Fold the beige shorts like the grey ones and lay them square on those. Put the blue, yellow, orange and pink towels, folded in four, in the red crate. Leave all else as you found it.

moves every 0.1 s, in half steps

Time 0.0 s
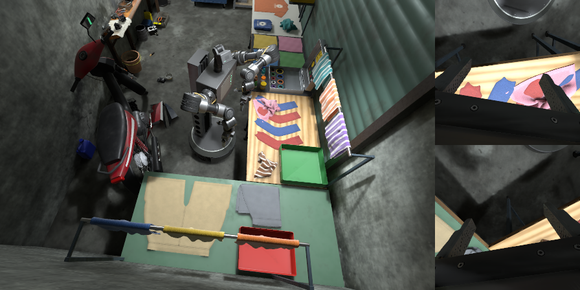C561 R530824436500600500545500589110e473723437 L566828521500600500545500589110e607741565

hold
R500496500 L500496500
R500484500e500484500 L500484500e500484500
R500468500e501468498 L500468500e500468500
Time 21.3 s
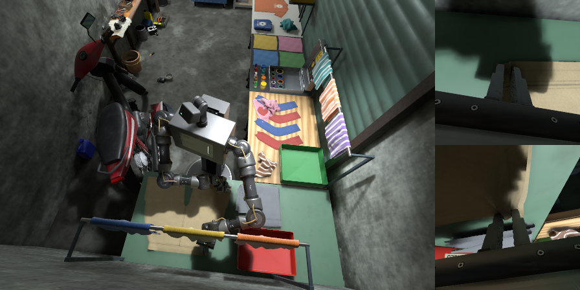C561 R536868358562579494510500600012e431814357 L491868256483582445404500529009e564792296

hold
R500504500500498500497
hold
R500504500500500500494
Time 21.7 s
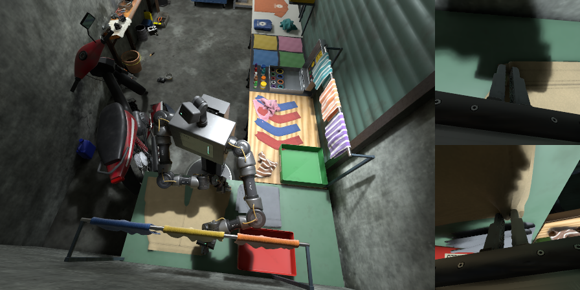C561 R536868358562578494509500600011e431814357 L491868256483582445404499529009e564792296

hold
R502504501500500503500
R502504501
hold
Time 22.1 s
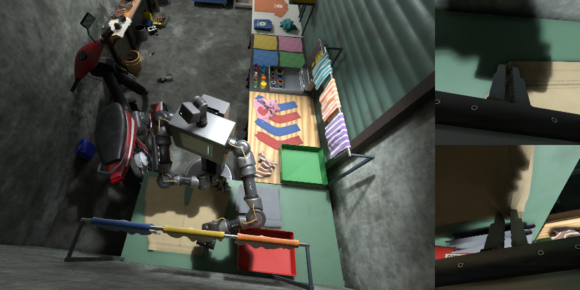C561 R536868358561579494510501600010e431813357 L491868256483582445404500529009e564792296

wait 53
R500496500 L501500498
R497486500 L500492500
R496474502e497478488 L497484500
R495464504 L496476499
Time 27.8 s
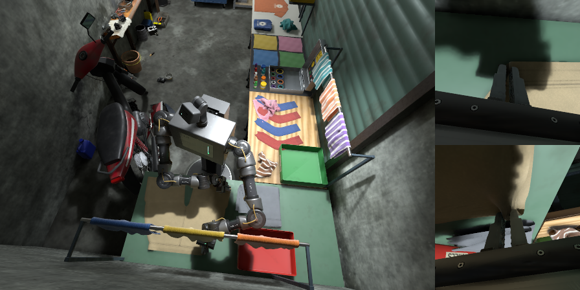C561 R536866358561579494510500600010e431811356 L491867256483582445404499529007e564791296

R493458502 L494470498
R493460502 L494470498
R494468501 L494476501
R496476502 L496484499
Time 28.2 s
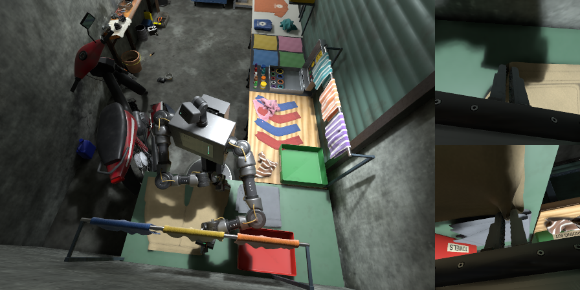C561 R534857358561579494509501600010e431806353 L490861256483582446404499529007e563788295

L498490499
R499496502 L498496499
hold
hold
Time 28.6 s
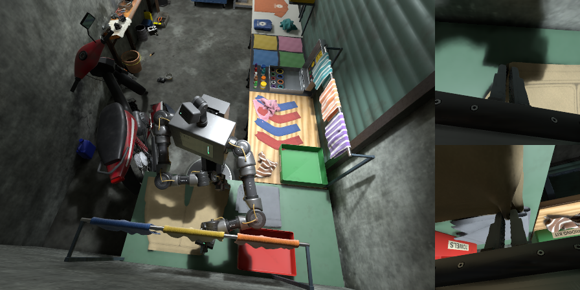C561 R534856358561579494509501600010e431805353 L490859256483582446404499529007e562787295

hold
hold
R493484500501498498500 L494492501497500500500
R482464497500498497500 L488482503494502501500
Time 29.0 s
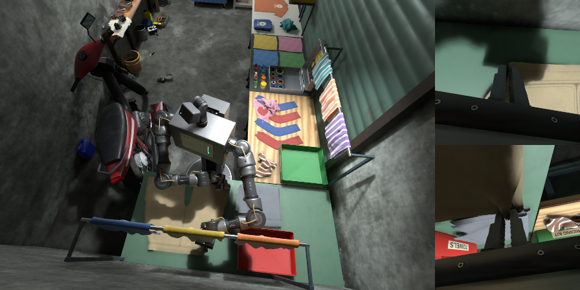C561 R534855358561579494509500600010e430805352 L490859256483582446404499529007e562787295

R469444495500496497500 L479474505492504501500
R460432493501496496500 L474470506492504501500
R452430495501496496500 L471466506490504503500
R448432494501496496500 L469466505490504503500
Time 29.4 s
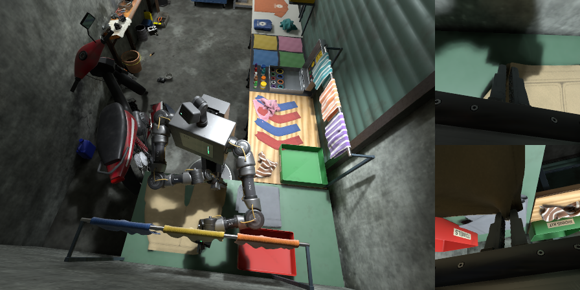C561 R525842357563577496507500600010e422797349 L484853257480578441405500532007e559785294

R445438497501494496500 L469470505489504505500
R441440499501494496500 L466472505489506505500
R437444501501494496500e433458501 L468474504489506505500
R434448502500494497500 L465472504489506505500
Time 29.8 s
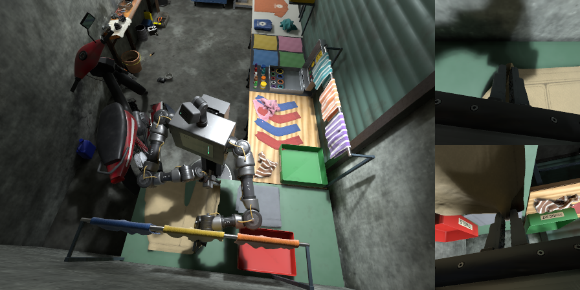C561 R515830356566575498503500600010e409789349 L479848258476574437406500535007e556784293

R430452504500494497500 L463474503489506505500
R425454505500494497500 L463476503488506503500e478492496
R421460507500494497500 L463480503488504503500e476492495
R421468507502494497500 L460482503489506505500
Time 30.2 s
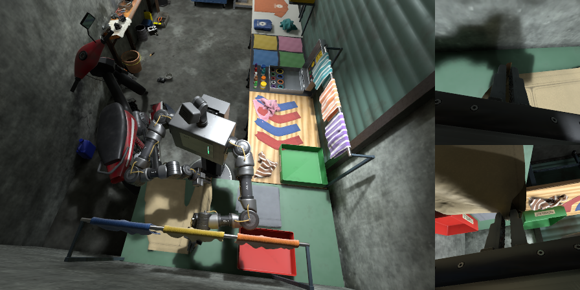C561 R498820357567574500499501600010e393782352 L470842258471567432408500539007e551783293

R421472507502494497500 L460486503492506504500
R421476507500494497500 L460488503492508504500
R420480508500496497500 L459490505492508504500
R417484509501496498500 L459490505493508502500
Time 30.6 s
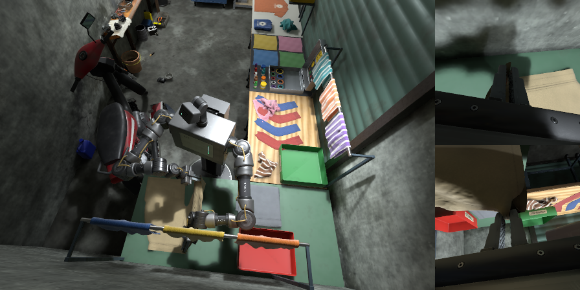C561 R481814359569572503495501600010e375780361 L462840259466562429410500544007e548783293

R417486509501496498500 L458492504495508504500
R415488508500496497500 L458492504495508504500
R414492509501496498500 L458496504495508504500
R416496510501496498500 L456498505496508502500
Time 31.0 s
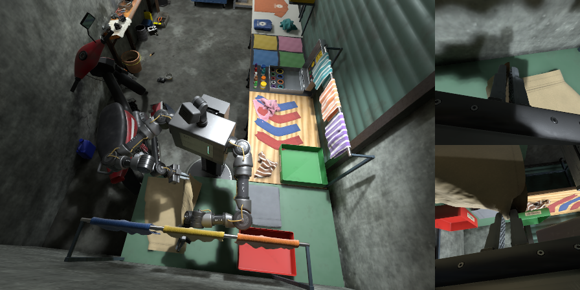C561 R466812360570571504493501600010e358779374 L454838259461559429412500548007e543783293

R417502509 L459500505500508500500
R414508509500498503500 L459502505503508500500
R415512508 L456504505503508500500
R415516508500500503500 L458506504503508500500
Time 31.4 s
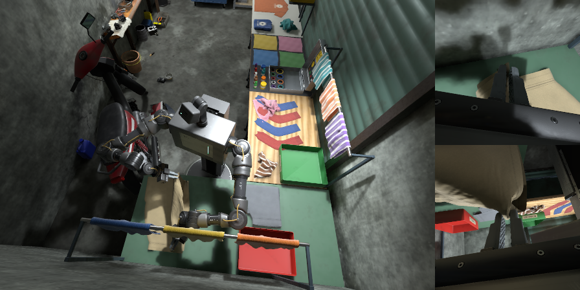C561 R446813362569572506491500600010e347778390 L444839261457560432415500553007e537783293

R415518508500500503500 L458508504502508497500
R415520508499500504500 L460510503502506497500
R418524507499502504500e471492563 L459512505504506498500
R421528507e475494566 L462514505504506498500
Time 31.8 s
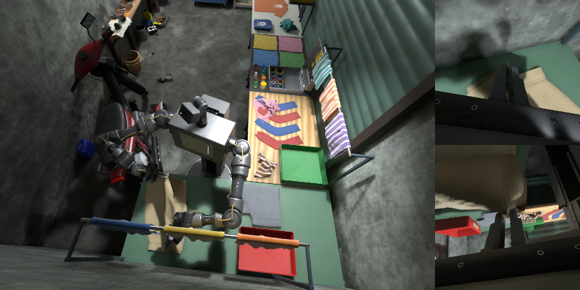C561 R430817363568573505492501600010e339778404 L437841261455562435418500557007e530784294

R421534507500502503500e480500562 L462516505505506496500
R423538508500502503500e484504555 L462520505505504496500
R424546509500504503500e487504552 L463522503505504496500
R427550509 L465526504504504498500
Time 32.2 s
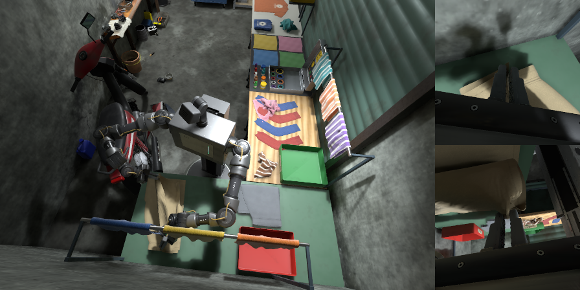C561 R412825365567574504494500600010e336778417 L428845262455565439420500560007e522785296

R435552507499504502500 L468526504504504498500
R442556505499506502500 L472528504505504496500
R445560504502508501500 L473530503505504496500
R448566507502510501500 L473532503505504496500
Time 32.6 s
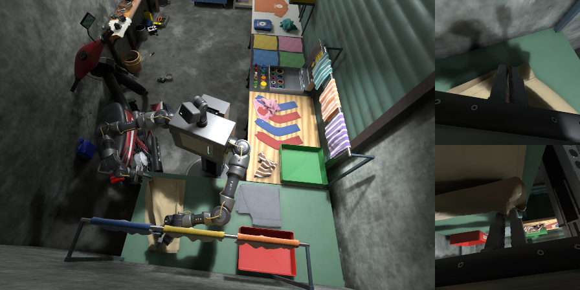C561 R399837366567574501498500600010e335781424 L421851263454568443422500562007e516787299

R450570508499510502500 L477534501504504495500
R457572508499510502500 L480536503504504495500
R467562508500508500500 L485532504504502498500
R476546505502506501500 L489524502
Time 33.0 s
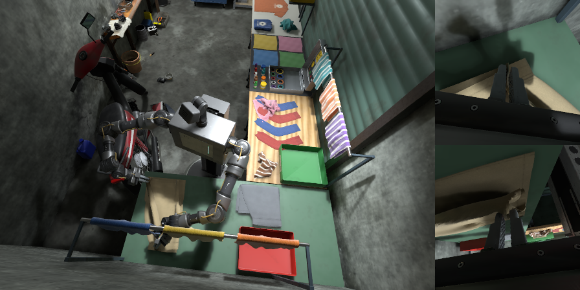C561 R390851367567574497504500600010e335785429 L417858263455571446423500564007e510790302

R489524502 L494512501501500498500
R497508500
hold
hold
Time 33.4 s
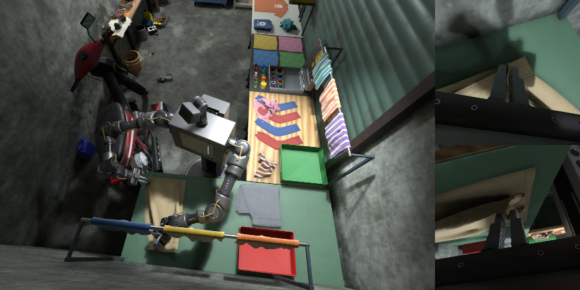C561 R389854368567574496505500600010e335786430 L416860263456572447423500564007e508791302

hold
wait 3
R507482500 L504490498499500502500
R516462499500498500500 L510482497
R525440496498494499500 L515472496498498503500
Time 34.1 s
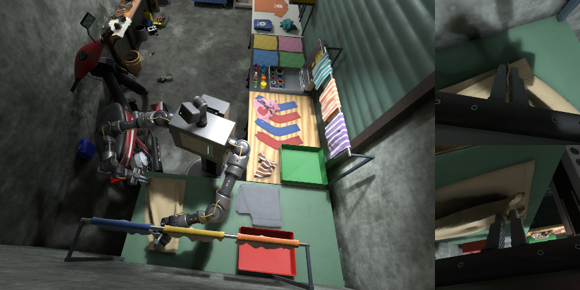C561 R390851367567574496505500600010e335785430 L417858263455572446423500564007e510790302

R535426493498492499500 L520466497496496502500
R540422492501492498500 L522464496495496504500
R544424495501494498500e498474476 L524464498495498504500
R546426494501494498500e499472474 L525466496495498504500
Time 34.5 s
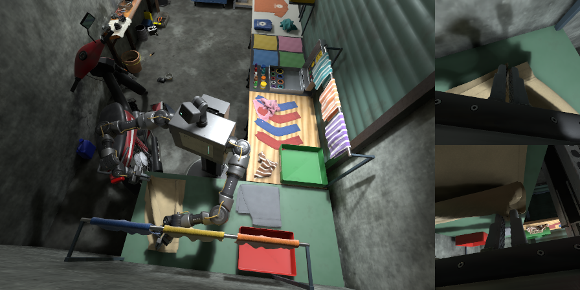C561 R398836366567574500500500600010e334780426 L421851262455569443422500562007e515787299

R549426494500492497500 L525466496495496504500
R551432495500492497500 L525470496
R552438493501494498500 L527472497496496502500
R555442493501496498500 L528472496495496504500
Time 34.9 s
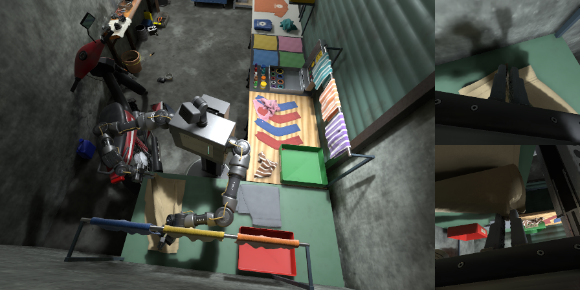C561 R408821365568573503496500600010e335776419 L427845262455566440420500560007e521784296

R557444492 L528474496495496504500
R562444493500498497500 L531474495495494504500
R567446492 L532474496495494504500e526484492
R569448491500498497500 L534476495495494504500
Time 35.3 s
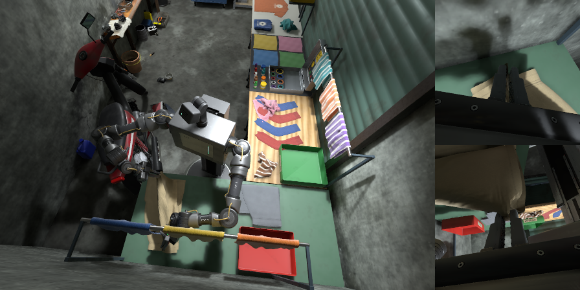C561 R421810363568573504494500600010e337773410 L433839261455563436418500557007e527782294

R573450491 L535478496495494504500
R575454493500498497500 L537480497495494504495
R577456492501498496500 L537480497495496504500
R580458492 L537480497496496502500
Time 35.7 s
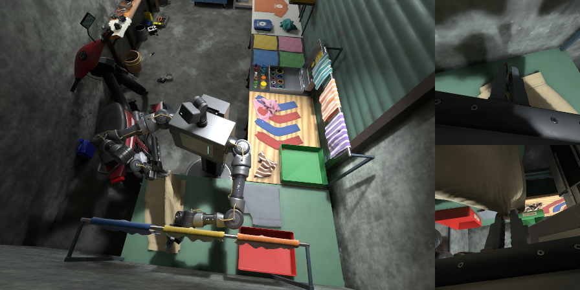C561 R434802362569572504493501600010e342770397 L439835260456559433416500554007e534781293

R581462490501498498500e541476426 L537482497496494502500
R567470492e536474440 L531486498496496502500
R551478495500498497500 L524492498496496502500
R526490499 L511496498
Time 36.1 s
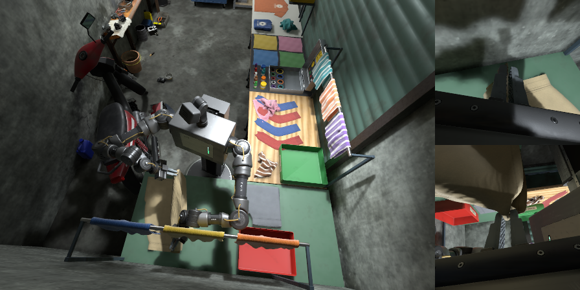C561 R451794360570571506492500600010e349765384 L447832260457557429414500552004e539780292

R507496500
R499500502500500500500
hold
hold
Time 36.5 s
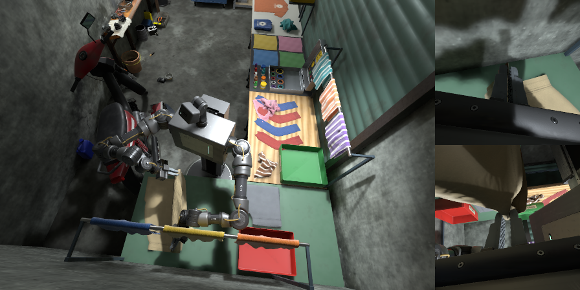C561 R451794360570571506492500600010e350765383 L447832260458556429414500551004e539780292

hold
hold
hold
hold
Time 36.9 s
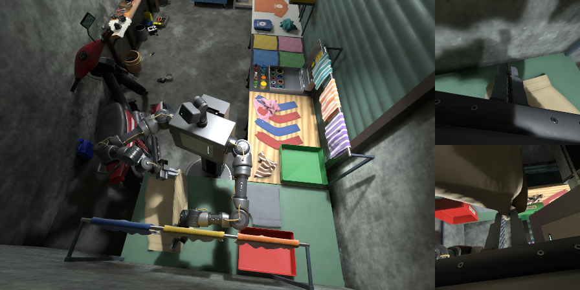C561 R451794360570571506492500600010e350765383 L447832260458556429414500551004e539780292

R500498500
hold
hold
hold
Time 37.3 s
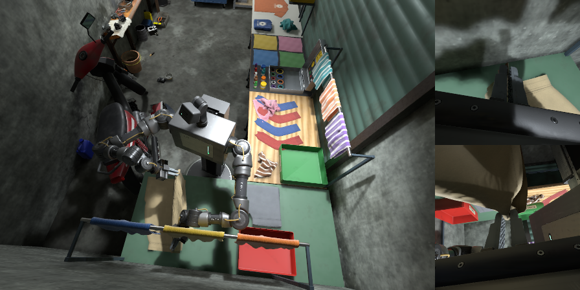C561 R451794360570571506492500600010e350765383 L447832260458556429414500551004e539780292

hold
hold
hold
hold
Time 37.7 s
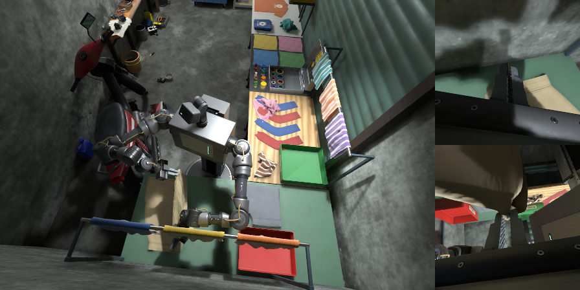C561 R451794360570571506492500600010e350765383 L447832260458556429414500551004e539780292

hold
hold
hold
hold
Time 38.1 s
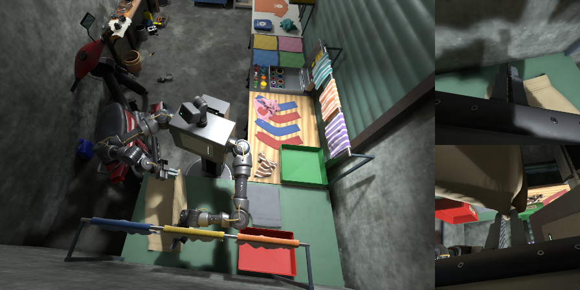C561 R451794360570571506492500600010e350765383 L447832260458556429414500551004e539780292

hold
hold
hold
hold
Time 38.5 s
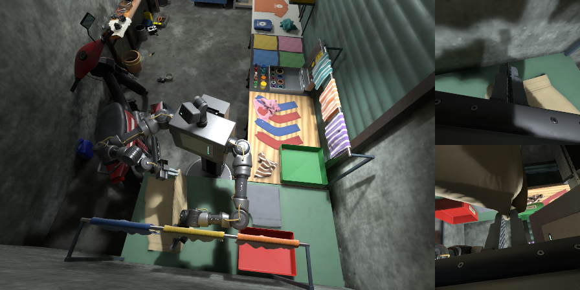C561 R451794360570571506492500600010e350765383 L447832260458556429414500551004e539780292

hold
hold
hold
hold
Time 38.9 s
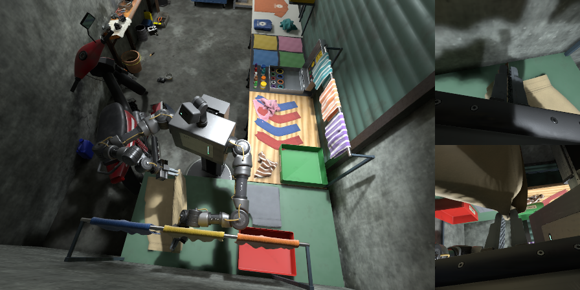C561 R451794360570571506492500600010e350765383 L447832260458556429414500551004e539780292

hold
hold
hold
hold
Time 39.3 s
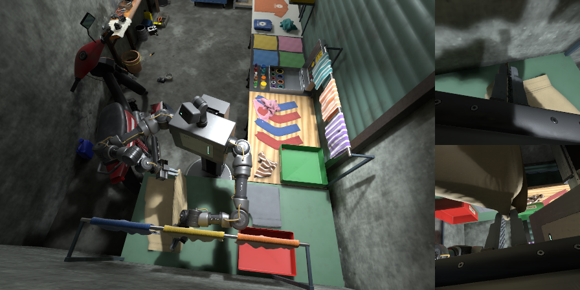C561 R451794360570571506492500600010e350765383 L447832260458556429414500551004e539780292

hold
hold
hold
hold
hold
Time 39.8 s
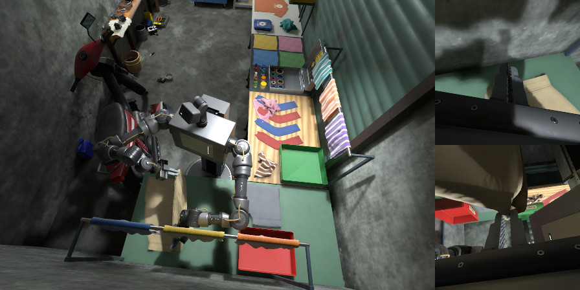C561 R451794360570571506492500600010e350765383 L447832260458556429414500551004e539780292

hold
hold
R493512502 L494502501500502500500
R484526505 L487506501
R470540508 L477512501501504498500
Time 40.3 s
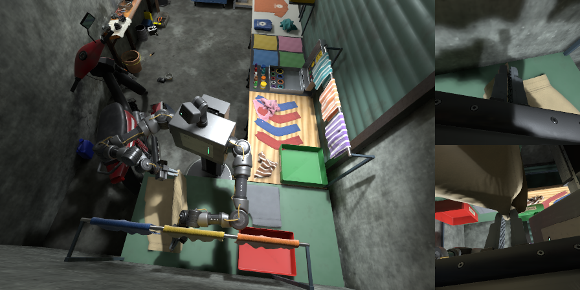C561 R450796360570571506492500600010e349767385 L446832260457556429415500552004e539780292

R459550509500500503500 L472516502504504498500
R456554510 L469518502504504498500
R456554510 L472520502504504498500
R454550509 L472522502504504498500
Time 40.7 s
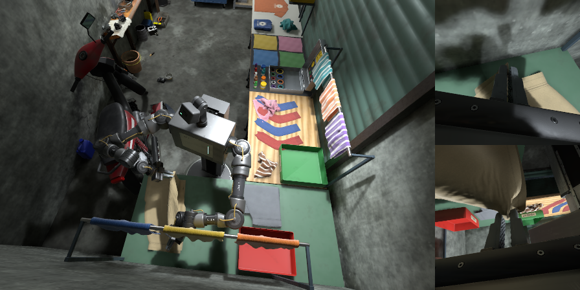C561 R440808362570572506492500600010e344774393 L439837260456559433416500555004e534782293

R450548508499502502500 L470522503504504498500
R447546508 L472522504504504498500
R445546507 L472522504504504498500
R445546507502502501500 L473524503504504495500
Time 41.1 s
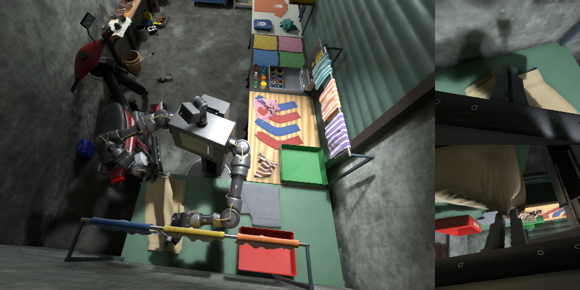C561 R429818363569572505492500600010e340779403 L433842261455562436418500557004e529783294

R447544508 L473524503504504495500
R447546508500502500500 L473524503504504498500
R447546508 L473524503504504498500
R448546507498502499500 L476524502504504498500
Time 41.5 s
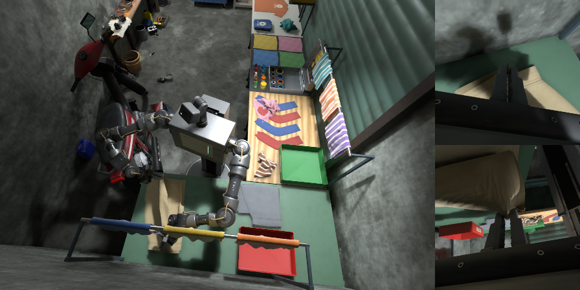C561 R418827365570572504494500600010e337782413 L428847261455565439419500559004e523785296

R450548508501504498500 L475522504504504498500
R450548508501504498500 L476524502504504498500
R450548508501504498500 L475524504502504497500
R451550506500504497500 L478524504502504497500
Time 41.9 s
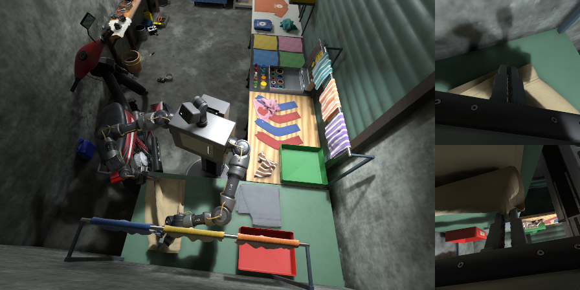C561 R408838366571570503496500600010e336785421 L423852262455567442421500561004e517787298

R453550507500504497500 L478524504505504496500
R455550507500506500500 L477524501
R457552508500506500500 L476524502505502496500
R457554508500506497500 L478526504505502496500
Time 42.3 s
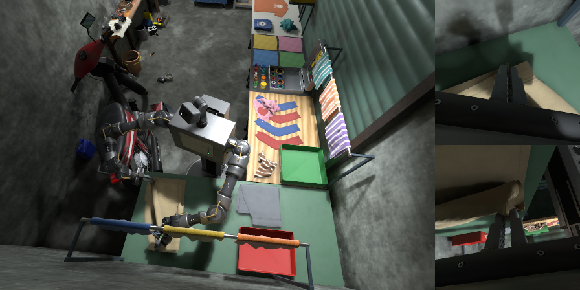C561 R398848368572569500500500600010e335787427 L418857262455571445422500563005e511789301

R460556508500506497500e500506517 L478526504505502496500
R461558509500506497500e501508513 L479528502504502495500
R464556509500506497500 L480526500504502495500
R471546509501506498500 L484520501
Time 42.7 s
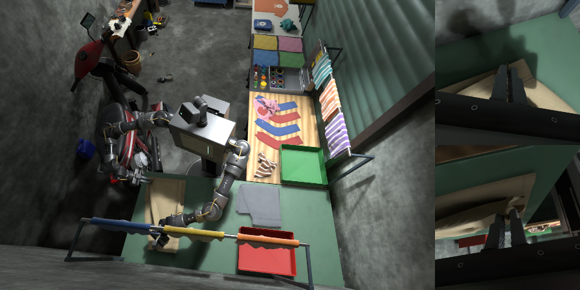C561 R391860369574567497504500600010e336790430 L413863262457574448423500564005e505791304

R478534506 L489514502503502500500
R489518505 L494508501
L498504499
hold
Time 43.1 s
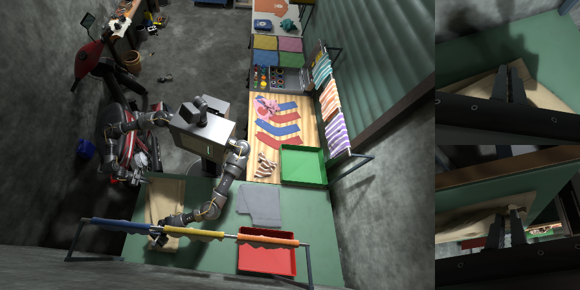C561 R389864370574567496505500600010e336791430 L412864263457574449423499564005e502792306

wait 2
R500500500500500500505 L500502500
R500500500500500500510 L500504500500500500510
R502500501500500500506 L498504499500500500508
R502500501502500501512 L498504499500500500513
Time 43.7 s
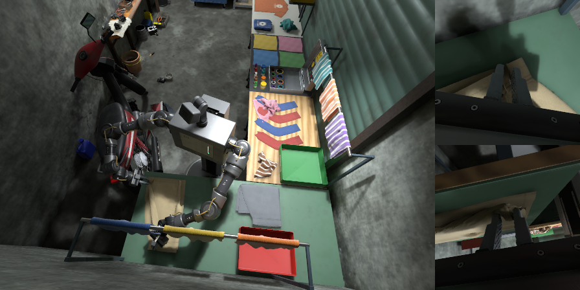C561 R389864370574567495505501600020e336791431 L412865263457574449423499564015e502792306

R500500500 L496502499
R500500500500500500517 L494502501500500500513
R497500500 L492500501
R492498501500500500520 L486500502
